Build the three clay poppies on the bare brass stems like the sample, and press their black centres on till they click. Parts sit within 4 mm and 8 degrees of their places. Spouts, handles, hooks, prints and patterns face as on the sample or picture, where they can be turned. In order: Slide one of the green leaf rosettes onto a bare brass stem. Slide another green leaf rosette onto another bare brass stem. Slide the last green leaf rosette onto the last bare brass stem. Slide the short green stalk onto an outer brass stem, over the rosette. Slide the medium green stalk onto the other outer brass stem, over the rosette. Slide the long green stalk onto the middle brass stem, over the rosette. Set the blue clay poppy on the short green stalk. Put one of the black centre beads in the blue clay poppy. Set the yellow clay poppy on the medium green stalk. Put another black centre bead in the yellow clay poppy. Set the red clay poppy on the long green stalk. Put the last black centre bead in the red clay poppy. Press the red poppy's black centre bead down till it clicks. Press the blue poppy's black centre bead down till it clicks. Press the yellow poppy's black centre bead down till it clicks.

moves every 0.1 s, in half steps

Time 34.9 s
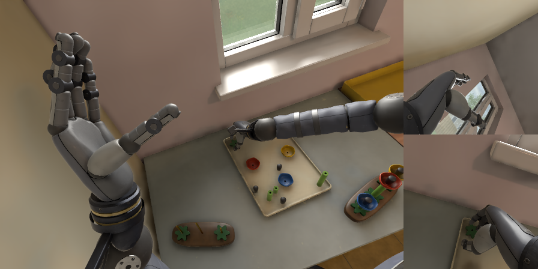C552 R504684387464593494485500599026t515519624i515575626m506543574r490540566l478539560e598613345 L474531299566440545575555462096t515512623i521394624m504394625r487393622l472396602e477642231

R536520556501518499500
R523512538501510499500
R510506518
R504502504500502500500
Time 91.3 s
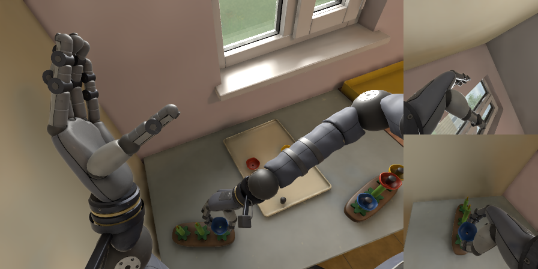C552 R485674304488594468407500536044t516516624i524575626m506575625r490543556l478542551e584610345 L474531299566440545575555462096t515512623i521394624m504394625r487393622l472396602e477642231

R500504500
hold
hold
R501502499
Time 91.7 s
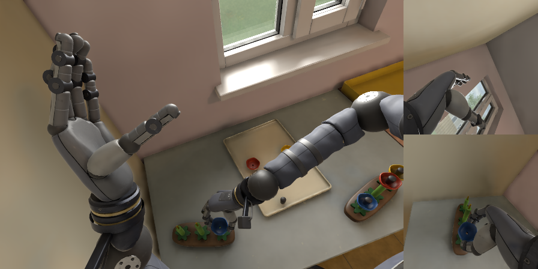C552 R485675304488594468407500536044t516516624i524575626m506575625r490543556l478542551e584610345 L474531299566440545575555462096t515512623i521394624m504394625r487393622l472396602e477642231

R501504499
R500506500
R500508500
R500506500t500516497i500491498
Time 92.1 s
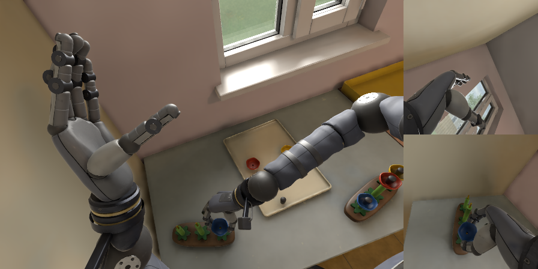C552 R485676304488594468407500536044t516516624i524575626m506575625r490543556l478542551e584611344 L474531299566440545575555462096t515512623i521394624m504394625r487393622l472396602e477642231

hold
hold
R500508500
R500516500
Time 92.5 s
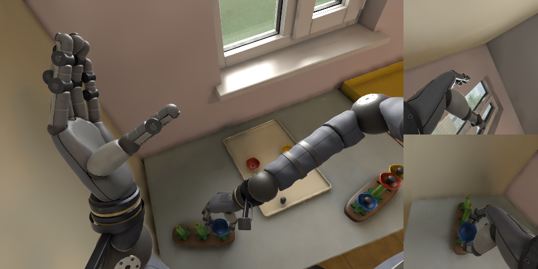C552 R485678304488594468407500536044t514515624i525575625m507574625r490543556l478542551e584611344 L474531299566440545575555462096t515512623i521394624m504394625r487393622l472396602e477642231

R500518500
R500516500t502513498i499494499m499494498e497502497
R500512500t500504500i500498500m500498500
Rt500499500i500501500m500501500
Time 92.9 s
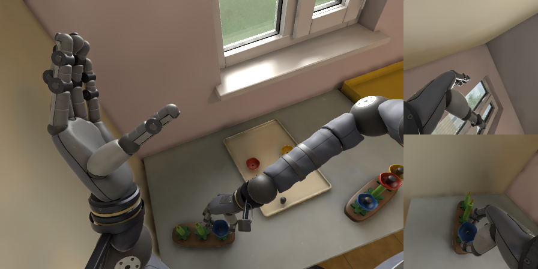C552 R485681304488594468407500536046t515514624i525575625m506575626r490543556l478542551e584612343 L474531299566440545575555462096t515512623i521394624m504394625r487393622l472396602e477641231

Rt500498500i500502500m500502500
Rt500497500i500503500m500503500
Rt500496500i500504500m500504500
Rt500498500i500505500m500506500r500498503l501498502
Rr500498506l500499503
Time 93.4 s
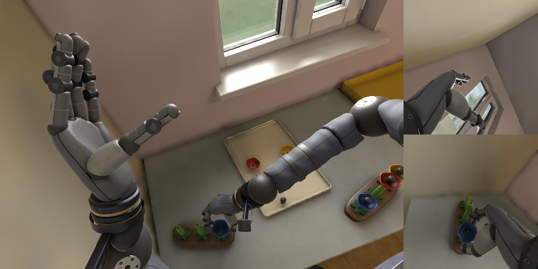C552 R485681304488594468407500536055t515510624i525580625m506580626r490542557l478541552e584612343 L474531299566440545575555462096t515512623i521394624m504394625r487393622l472396602e477642231

Rt500501500i499502500r500498506l500498505
Rr500500502
Rr500500502l500500502
Rr500500502l501500502
hold
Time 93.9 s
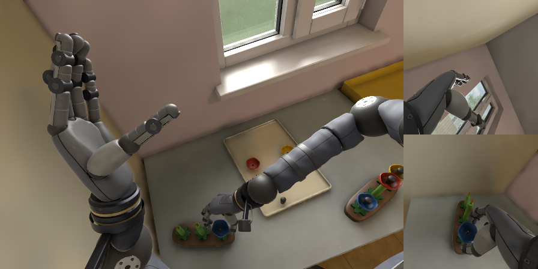C552 R485681304488594468407500536056t515511624i524582625m506582625r490541563l478540557e584612343 L474531299566440545575555462096t515512623i521394624m504394625r487393622l472396602e477642231

R500496500r500500502l500500502
R500486500r500500502l500500502
R504476504t500504500i500496500m500496500
R518472524t500512500i500488500m500488500
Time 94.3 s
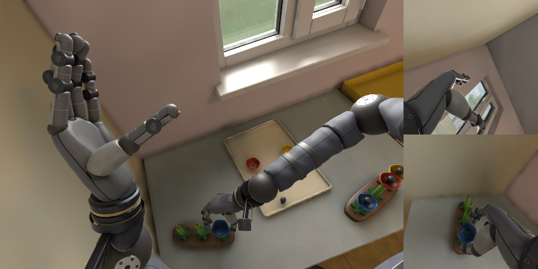C552 R485678304488594468407500536054t515512624i524581625m506582626r490541565l478539559e584611344 L474531299566440545575555462096t515512623i521394624m504394625r487393622l472396602e477642231

R537474545t500512500i500488500m500488500
R562490549503498500500t501504500i500498500m500498500
R581504543506494498500t502517496i499493498m500492497r500500498l501500498e571472526
R590514538506494498500t500501500i500499500m500499500r500499500l501500500e575472522
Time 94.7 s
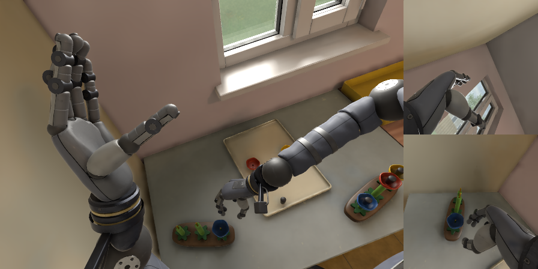C552 R497675314489595470406500535031t516525624i523571625m506571625r490541565l479539559e596605350 L474531299566440545575555462096t515512623i521394624m504394625r487393622l472396602e477642231

R590516535506494498500t501511498i499492499m500492498r500500499l500500499
R590518535506494498500t499495502i501501501m500501501r500500501l500500501
R590516535506494498500
R591516534506496498500t499494501
